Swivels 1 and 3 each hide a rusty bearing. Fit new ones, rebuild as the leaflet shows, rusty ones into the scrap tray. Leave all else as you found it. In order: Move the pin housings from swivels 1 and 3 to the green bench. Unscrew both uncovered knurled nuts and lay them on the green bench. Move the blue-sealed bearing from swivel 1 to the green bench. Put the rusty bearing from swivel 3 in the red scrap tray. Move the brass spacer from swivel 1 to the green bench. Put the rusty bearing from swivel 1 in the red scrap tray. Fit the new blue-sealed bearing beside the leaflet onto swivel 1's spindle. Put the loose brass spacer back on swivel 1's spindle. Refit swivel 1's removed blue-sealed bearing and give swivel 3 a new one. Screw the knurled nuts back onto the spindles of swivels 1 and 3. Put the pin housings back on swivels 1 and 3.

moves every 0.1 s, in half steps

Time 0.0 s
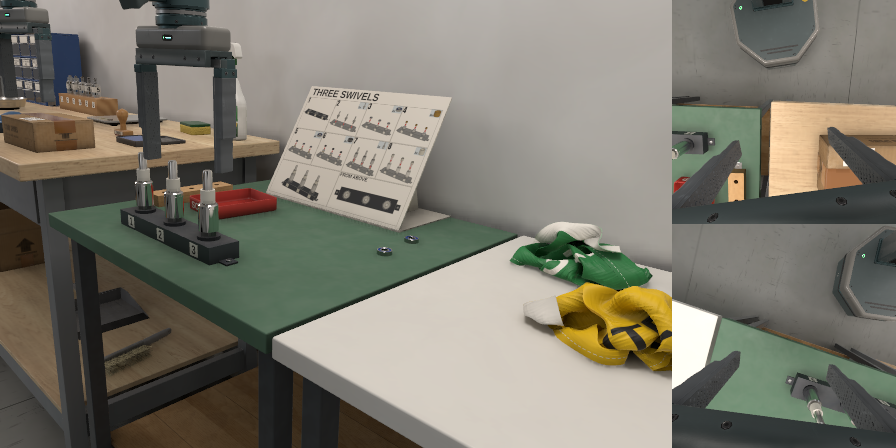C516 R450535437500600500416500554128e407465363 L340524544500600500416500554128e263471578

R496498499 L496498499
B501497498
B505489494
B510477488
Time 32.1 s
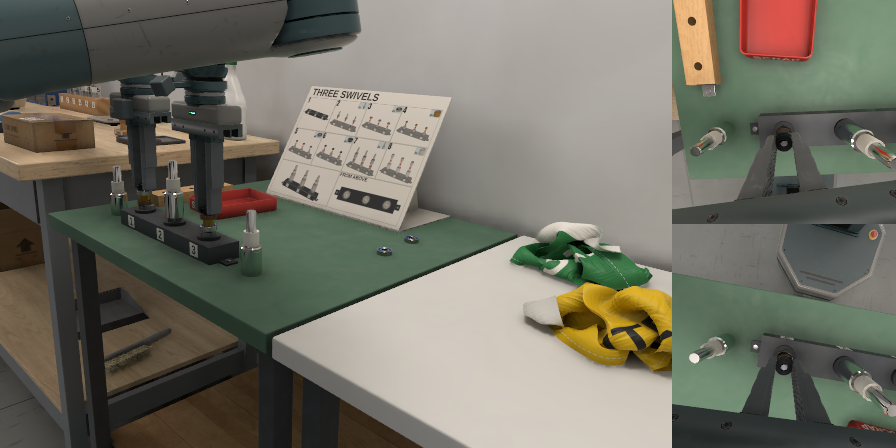C516 R448561475500600500418500558023e491484403 L408561513500600500585500448023e347501571

R497498497500340500500e503520500 L497498497500340500500e497486503
R497498497500340500500 L497498497500340500500
R497498497500340500500 L497498497500340500500
R497498497500340500500e503518500 L497498497500340500500
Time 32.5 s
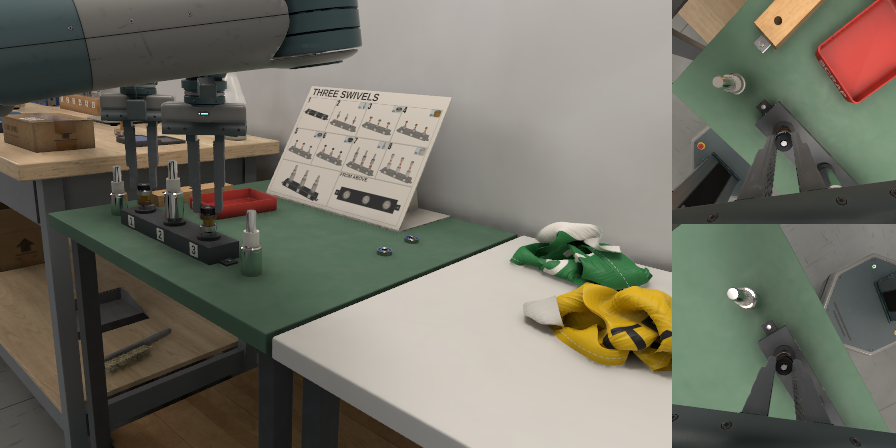C516 R448561475500600500403500477023e492487403 L408561513500600500595500530023e347499571

R497498500500340500500 L497498497499340502500
R497498500499340502500 L497498497499340502500e497484500
R496498499499340502500 L497500497499340502500
R497498497500340500500e503516500 L497500497499340502500
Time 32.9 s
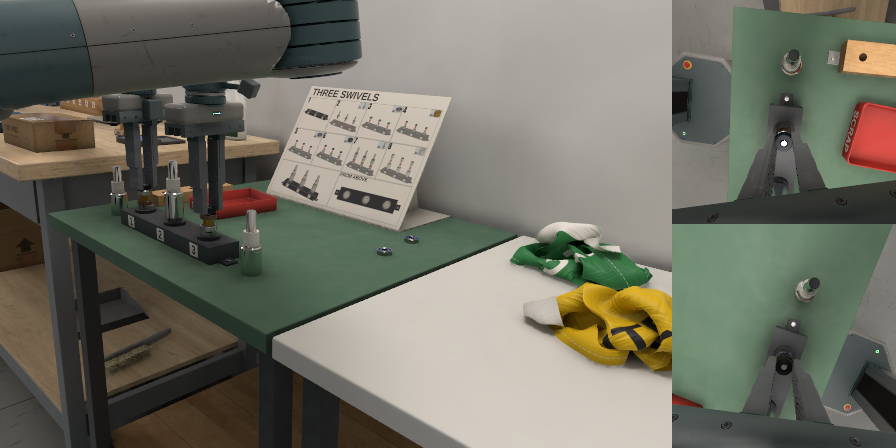C516 R448561475500600500445500417023e492490403 L408561513500600500549500587023e346496571

R497498497500340500500 L497498497499340502500
R497498497500340500500 L497498497500340500500
R498498499500340500500 L498498499500340500500
R498498499500340500500e502516501 L498498499498340499500
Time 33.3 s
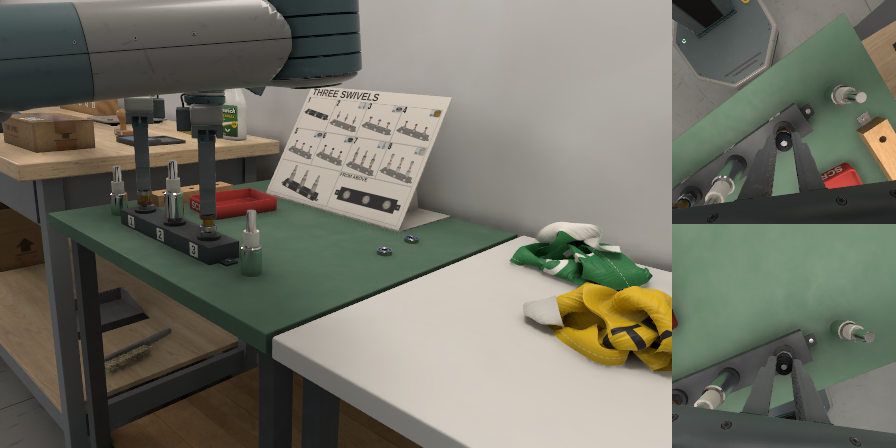C516 R448561475500600500537500407023e492493403 L408561513500600500457500590023e346494571

R498498499500340500500 L498498499498340499500
R498498499500340500500 L498498499498340499500e494484500
R498498499500340500500 L498498499500340500500
R498498499500340500500 L498498499500340500500
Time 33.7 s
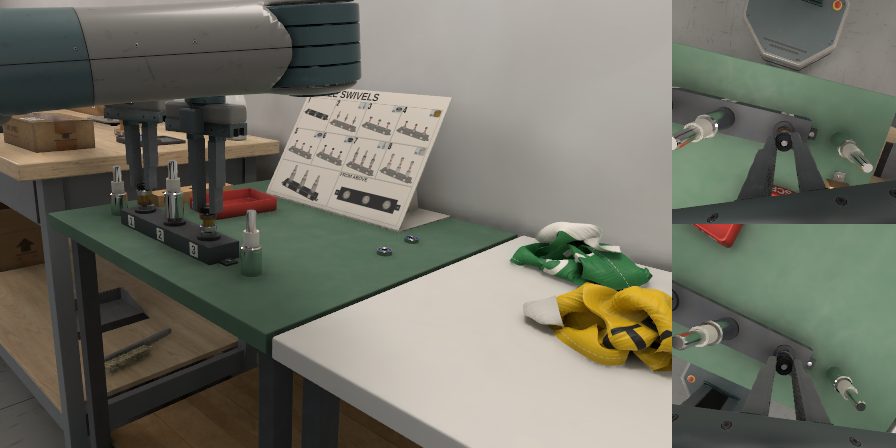C516 R448561475500600500594500467023e493495403 L408561513500600500404500527023e346492571

R498498499500362500500e502512501 L498498499500362500500
R498498499500406500500 L498498499500406500500
hold
hold
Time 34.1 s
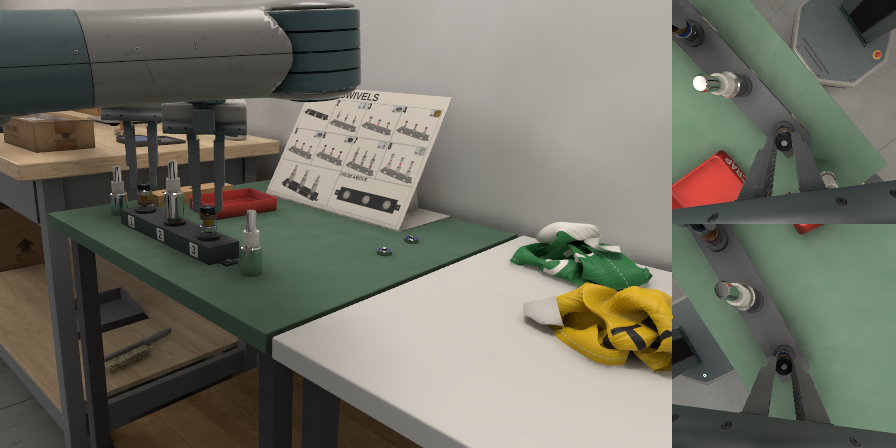C516 R448561475500600500599500516023e493496403 L408561513500600500403500477023e346490570

hold
hold
hold
R498498499500500500511 L498500499500500500511
hold
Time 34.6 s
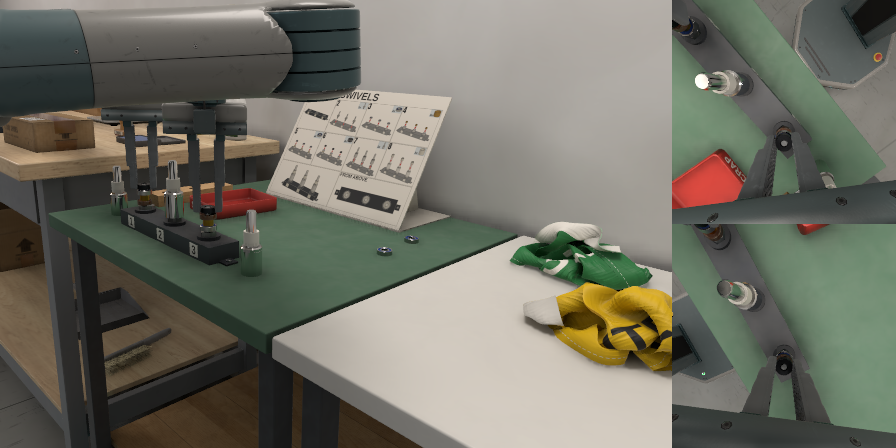C516 R448561475500600500598500518023e493496403 L408561513500600500403500476023e346490570

hold
L498498499
R498498499500522500500 L498498499500522500500
R498498499500566500500 L498498499500566500500
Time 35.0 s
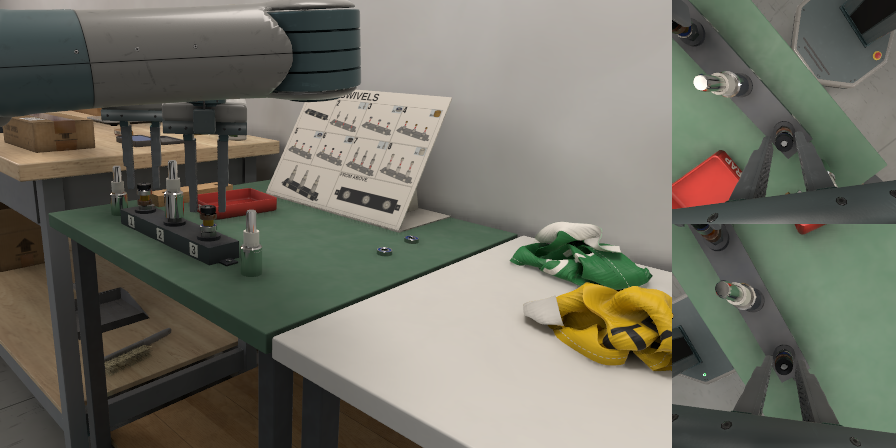C516 R448561475500600500599500513034e493496403 L408561513500600500402500480034e346490570

R498498499500610500500 L498498499500610500500
R497498500500640500500e499488502 L498498499500640500500e502514501
R497498500500654500500 L498498499500654500500
R497498500500658500500 L498498499500658500500
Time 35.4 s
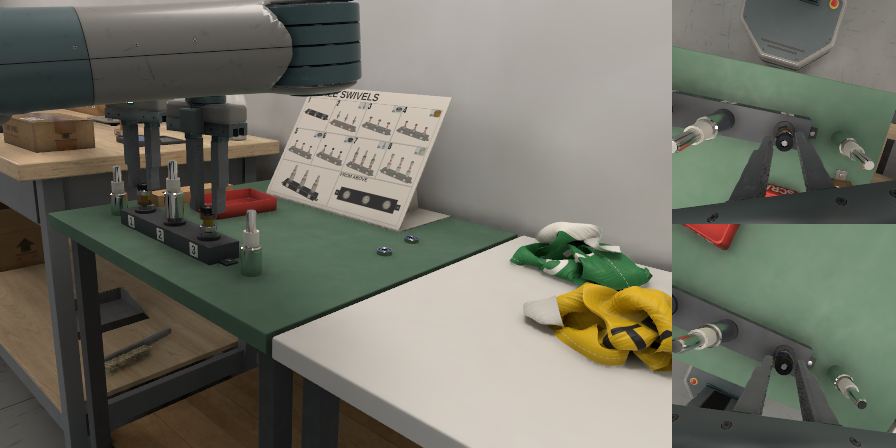C516 R448561475500600500583500445034e493494403 L408561513500600500413500549034e346492571

R497498497500660500500e498486499 L497498497500660500500
R498500499500660500500 L498498499500660500500
R498498499498660499500 L497498500500660500500
R498498499500660500500e497484503 L497498500500660500500e500514500
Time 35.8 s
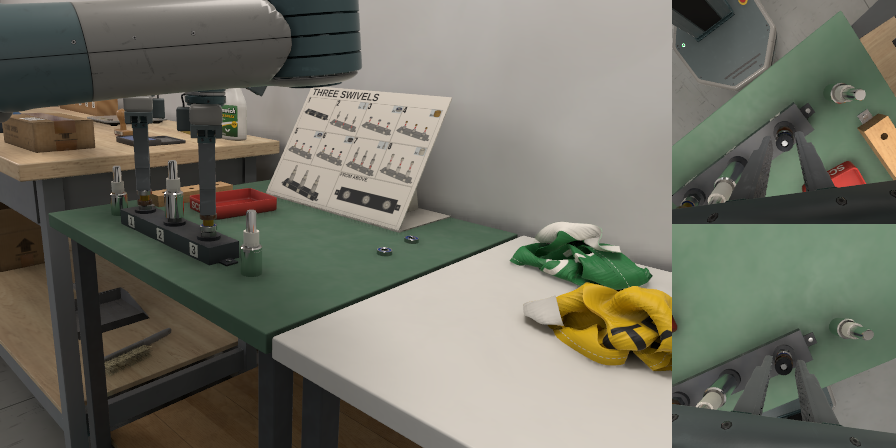C516 R448561475500600500513500401034e492492403 L408561513500600500480500598034e346495571

R498498499500660500500 L498498499500660500500
R498498499500660500500 L498500499500660500500
R498498499500660500500 L498500499500660500500
R498498499500658500500e496486505 L498500499500658500500
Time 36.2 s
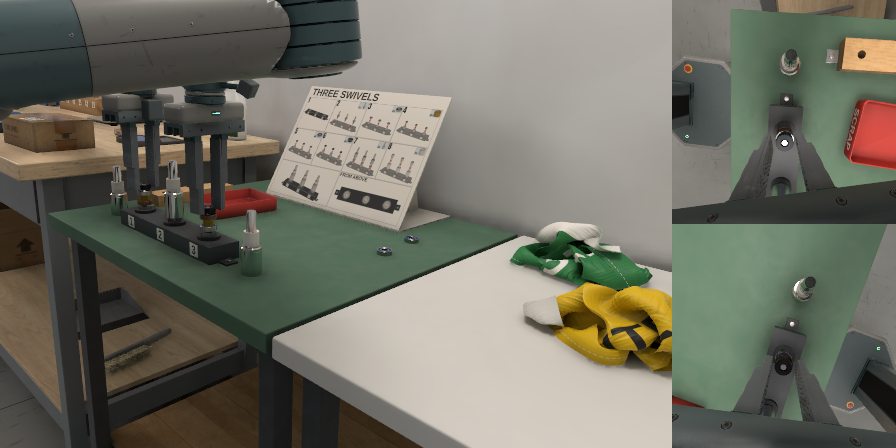C516 R448561475500600500434500425034e492490403 L408561513500600500561501579034e347497571

R497498500500658500500 L498498499500658500500
R497498500500660500500e496480502 L498498499500660500500e503510503
R498498499500660500500 L497498500500660500500
R498498499500660500500 L498498499500660500500
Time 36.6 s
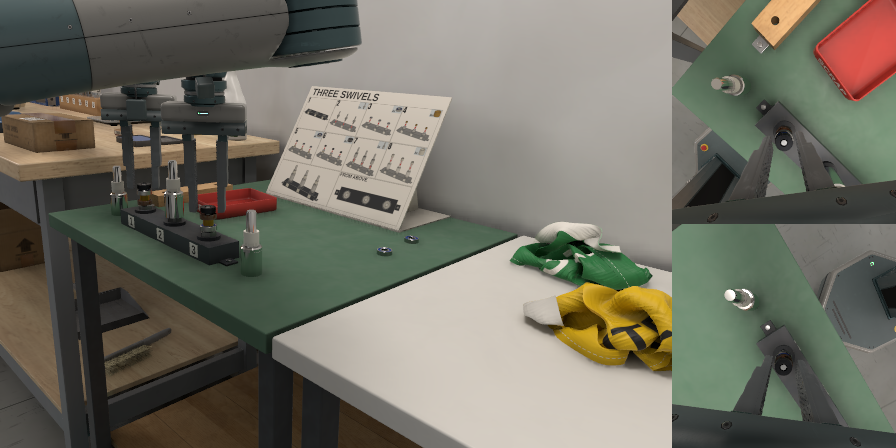C516 R448561475500600500400500501034e492487403 L408561513499600500600501506034e347499571

R498498499500660500500e497482500 L498498499500660500500
R498498499500660500500 L498498499500660500500
R498498499500660500500 L498498499498660499500
R498498499500660500500e496482502 L498500499498660499500e499512502
